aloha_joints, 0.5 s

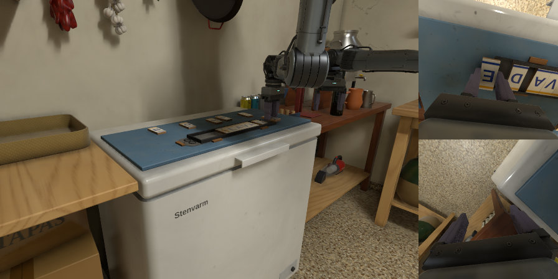R joints 14 -7 -29 80 6 -96 24, 463 -15 64, 0 0 -100, 0 100 0, 94. L joints -6 2 -5 102 18 -96 27, 392 250 39, -1 0 -100, -64 77 0, 34. Torso joints 594. Base. Camera -629 492 271, 95 2 -31, 2 -100 0
[-0.111, 0.039, -0.083, 1.772, 0.323, -1.668, 0.464, 0.36, 0.238, -0.124, -0.511, 1.400, 0.105, -1.669, 0.420, 1.00, 0.594, 0.000, 0.000, 0.000]

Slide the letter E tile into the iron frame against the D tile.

[-0.125, 0.026, -0.064, 1.758, 0.319, -1.630, 0.449, 0.48, 0.238, -0.124, -0.511, 1.401, 0.105, -1.669, 0.420, 1.00, 0.594, 0.000, 0.000, 0.000]
